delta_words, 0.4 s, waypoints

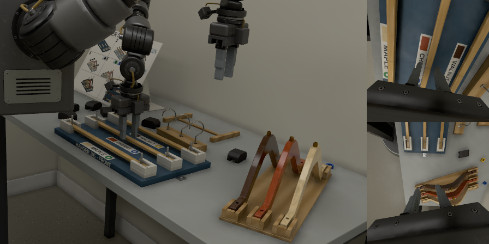R 119 230 1129, 0 100 0, 54 0 84, 38. L -122 489 1361, 0 100 0, 74 0 67, 32. Base. Camera 1359, 3 30 95, 100 -9 0

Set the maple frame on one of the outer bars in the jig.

R right 102 down 32 near 10 cw 25 L left 39 up 58 away 95 cw 20 B500500500
